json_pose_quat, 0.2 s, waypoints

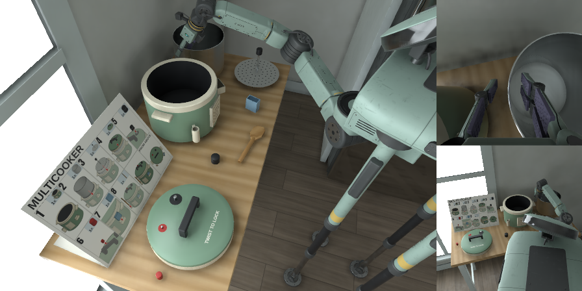R 941 55 158, 48 9 -87, 19 -98 0, 46. Base. Camera 101 776 911, 41 -46 -79, -74 -67 0
{"arm": {"position": [0.941, 0.055, 0.158], "rotation": [0.025, -0.964, -0.093, -0.249], "gripper": 0.046}, "base": [0.000, 0.000, 0.000]}

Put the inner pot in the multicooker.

{"arm": {"rotation": [0.024, -0.964, -0.089, -0.249], "gripper": 0.006}}
